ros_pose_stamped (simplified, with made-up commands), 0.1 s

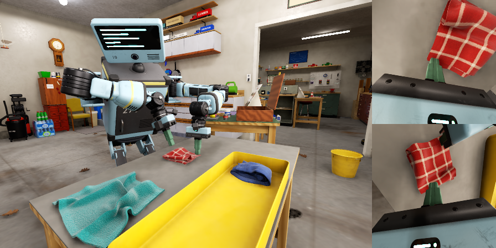R 468 22 71, 36 19 -92, 86 32 40, 0. L 511 140 14, 4 -8 -100, -86 -51 0, 0. Base. Camera 1165 -348 302, -83 54 -18, 55 84 -2
right_pose: {position: {x: 0.4682, y: 0.0220, z: 0.0706}, orientation: {x: 0.556, y: 0.806, z: 0.181, w: 0.096}}
right_gripper: {position: 0.0000}
left_pose: {position: {x: 0.5106, y: 0.1404, z: 0.0145}, orientation: {x: 0.868, y: -0.494, z: 0.040, w: 0.024}}
left_gripper: {position: 0.0000}
base: {forward: 0.0000, left: 0.0000, turn_left: 0.000}

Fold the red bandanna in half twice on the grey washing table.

right_pose: {position: {x: 0.4376, y: 0.0436, z: 0.0642}, orientation: {x: 0.550, y: 0.797, z: 0.222, w: 0.116}}
left_pose: {position: {x: 0.5107, y: 0.1409, z: 0.0125}, orientation: {x: 0.868, y: -0.494, z: 0.039, w: 0.025}}
base: {forward: 0.0000, left: 0.0001, turn_left: 0.000}
